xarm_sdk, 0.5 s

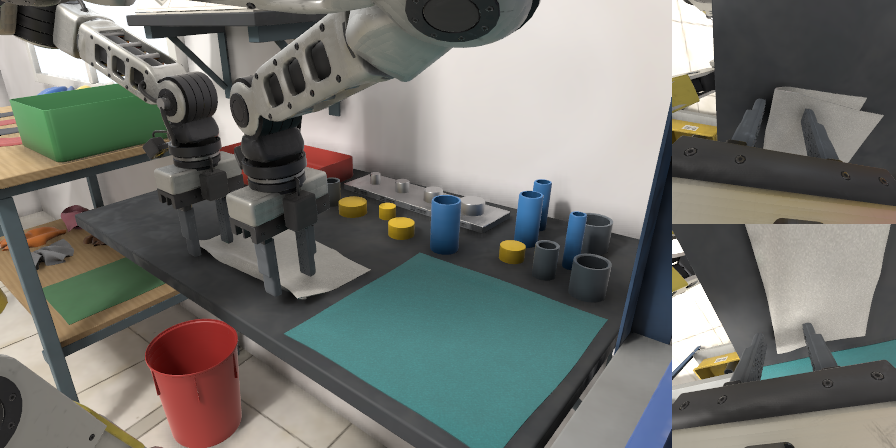R 246 -289 30, 5 -2 -100, 95 -32 5, 45. L 312 -112 15, 0 0 -100, 95 -32 0, 45. Base. Camera -208 -585 335, 81 41 -41, 43 -90 -4
right.set_servo_cartesian([245.8, -289.3, 29.8, 177.1, 0.0, 71.4])
right.set_gripper_position(350)
left.set_servo_cartesian([311.7, -112.2, 15.3, 179.9, -0.1, 71.3])
left.set_gripper_position(350)
base.move(0.0, 0.0, 0.0)

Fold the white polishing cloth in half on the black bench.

right.set_servo_cartesian([245.8, -289.3, 29.7, 177.1, 0.1, 71.5])
left.set_servo_cartesian([298.9, -105.0, 12.7, 179.8, -0.2, 71.3])
base.move(0.1, 0.0, 0.0)
